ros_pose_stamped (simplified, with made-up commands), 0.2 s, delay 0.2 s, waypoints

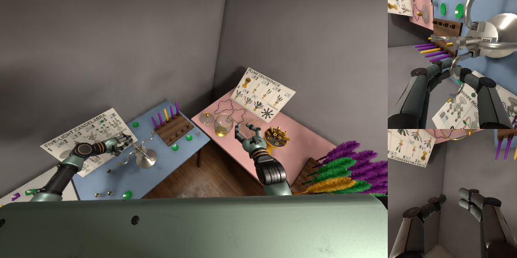R 451 -242 1176, 97 8 -25, -12 98 -17, 23, tips 0 -20 145, 12 20 147, -12 20 147. L 482 378 993, 58 -44 -68, -51 46 -73, 3, tips 0 11 145, 12 -8 146, -12 -9 146. Base. Camera 121 0 1683, 54 -1 -84, -2 -100 0
right_pose: {position: {x: 0.4509, y: -0.2419, z: 1.1765}, orientation: {x: -0.100, y: 0.784, z: -0.029, w: 0.612}}
right_gripper: {position: 0.0233}
right_thumb: {thumb_x: 0.0000, thumb_y: -0.0205, thumb_z: 0.1451}
right_index: {index_x: 0.0115, index_y: 0.0198, index_z: 0.1468}
right_middle: {middle_x: -0.0115, middle_y: 0.0200, middle_z: 0.1466}
left_pose: {position: {x: 0.4825, y: 0.3779, z: 0.9931}, orientation: {x: -0.383, y: 0.833, z: -0.352, w: 0.187}}
left_gripper: {position: 0.0029}
left_thumb: {thumb_x: 0.0000, thumb_y: 0.0110, thumb_z: 0.1445}
left_index: {index_x: 0.0115, index_y: -0.0085, index_z: 0.1459}
left_middle: {middle_x: -0.0115, middle_y: -0.0094, middle_z: 0.1464}
base: {forward: 0.0000, left: 0.0000, turn_left: 0.000}

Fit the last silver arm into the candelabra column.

right_pose: {position: {x: 0.4507, y: -0.2420, z: 1.1765}, orientation: {x: -0.100, y: 0.784, z: -0.029, w: 0.612}}
right_gripper: {position: 0.0239}
right_thumb: {thumb_x: 0.0000, thumb_y: -0.0212, thumb_z: 0.1450}
right_middle: {middle_x: -0.0115, middle_y: 0.0199, middle_z: 0.1465}
left_pose: {position: {x: 0.4822, y: 0.3776, z: 0.9902}, orientation: {x: -0.383, y: 0.833, z: -0.353, w: 0.188}}
left_gripper: {position: 0.0000}
left_thumb: {thumb_x: 0.0000, thumb_y: -0.0104, thumb_z: 0.1329}
left_index: {index_x: 0.0115, index_y: 0.0082, index_z: 0.1381}
left_middle: {middle_x: -0.0115, middle_y: 0.0088, middle_z: 0.1377}
base: {forward: -0.0001, left: -0.0001, turn_left: 0.001}
